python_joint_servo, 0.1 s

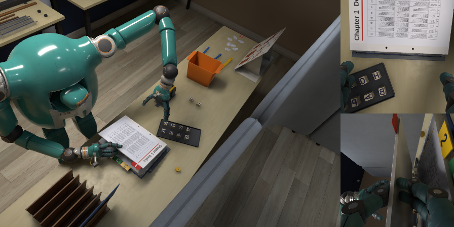R joints 5 7 -31 102 102 -27 78, 367 96 90, 50 86 10, 10 6 -99, 0, tips 0 -10 146, 12 5 145, -12 7 145. L joints 67 112 -73 127 -65 50 -145, 332 343 174, 9 -36 -93, -97 -22 -1, 126, tips 0 75 145, 12 -74 147, -12 -74 147. Torso joints 466. Base. Camera 870 -216 1152, -38 49 -78, 65 75 15
right.servo_j([0.080, 0.128, -0.542, 1.778, 1.785, -0.478, 1.355])
right.gripper.move(0.000)
right.move_thumb(0.000, -0.010, 0.146)
right.move_index(0.012, 0.005, 0.145)
right.move_middle(-0.012, 0.007, 0.145)
left.servo_j([1.165, 1.955, -1.272, 2.222, -1.136, 0.870, -2.533])
left.gripper.move(0.126)
left.move_thumb(0.000, 0.075, 0.145)
left.move_index(0.012, -0.074, 0.147)
left.move_middle(-0.012, -0.074, 0.147)
torso.move(0.466)
base.move(0.000, 0.000, 0.000)

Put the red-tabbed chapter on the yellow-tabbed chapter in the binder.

right.servo_j([0.076, 0.120, -0.535, 1.763, 1.799, -0.490, 1.331])
right.move_thumb(0.000, 0.024, 0.122)
right.move_index(0.012, -0.011, 0.138)
right.move_middle(-0.012, -0.015, 0.133)
